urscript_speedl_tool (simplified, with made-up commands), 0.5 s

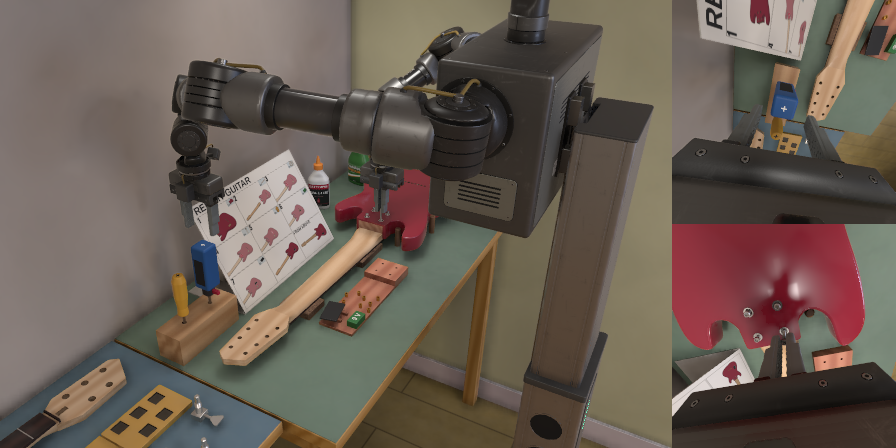R 116 835 1565, 0 100 0, 85 0 -52, 8. L -297 678 1197, 0 100 0, 85 0 -52, 60. Base. Camera 951, -1 49 87, 100 1 0

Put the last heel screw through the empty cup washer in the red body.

right: speedl(in_tool([-0.001, 0.001, 0.010, 0.00, 0.00, 0.00]), a=5)
right: rq_move(255)
left: speedl(in_tool([0.000, 0.000, 0.000, 0.00, 0.00, 0.00]), a=5)
left: rq_move(116)
set_base([0.000, 0.000, 0.000])
